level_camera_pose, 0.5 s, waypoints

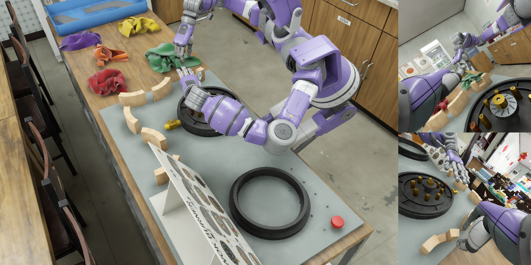R -94 823 1237, 0 100 0, -53 0 -85, 15, tips 15 26 124, 15 68 125, 7 43 74, -10 40 66. L -67 834 1006, -12 88 45, 22 47 -86, 27, tips 57 -103 74, 26 -139 102, 4 -151 104, -18 -143 99. Base. Camera 967, -3 73 69, 100 4 0
R477706559500600500447500415015t500500500i500500500m500500500r500500500 L483709502488588545522547414027t500500500i500500500m500500500r500500500 B500500500

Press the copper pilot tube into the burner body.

Rt500499500r500500499 L484717502494588547525547415030t498499501i502494493m501498498r500498498
